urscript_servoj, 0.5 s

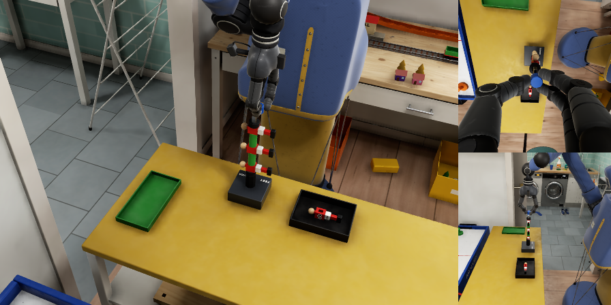R joints 146 12 -116 99 -71 53 -7, 650 44 321, -2 -2 -100, -100 1 2, 10, tips 0 -17 176, 15 16 178, -15 15 178. Torso joints 503. Camera 1595 313 1042, -70 -26 -67, -36 93 2
servoj([2.5509, 0.2046, -2.0324, 1.7323, -1.2411, 0.9196, -0.1188])
rq_move(238)
set_thumb([0.000, -0.017, 0.176])
set_index([0.015, 0.016, 0.178])
set_middle([-0.015, 0.015, 0.178])
set_torso([0.503])

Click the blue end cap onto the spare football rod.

servoj([2.5398, 0.2015, -2.0481, 1.7362, -1.2504, 0.9213, -0.1359])
rq_move(255)
set_thumb([0.000, -0.008, 0.172])
set_index([0.015, 0.008, 0.175])
set_middle([-0.015, 0.009, 0.175])
